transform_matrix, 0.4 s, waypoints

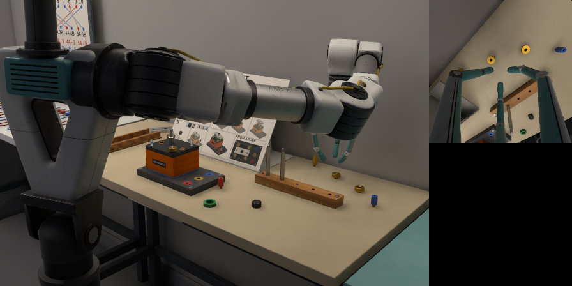R 634 -435 78, -1 1 -100, -100 5 1, 38, tips 0 -25 200, 22 13 199, -22 12 199. Base. Camera -668 -609 532, 88 36 -31, 38 -92 -1
matrix: -0.052 -0.999 -0.012 0.634 -0.999 0.052 0.011 -0.435 -0.010 0.013 -1.000 0.078; gripper: 0.038; thumb: 0.000 -0.025 0.200; index: 0.022 0.013 0.199; middle: -0.022 0.012 0.199
base: 0.000 0.000 0.000

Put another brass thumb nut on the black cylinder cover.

matrix: -0.012 -1.000 -0.002 0.674 -1.000 0.012 0.002 -0.442 -0.001 0.002 -1.000 0.048; thumb: 0.000 -0.025 0.199; middle: -0.021 0.012 0.199
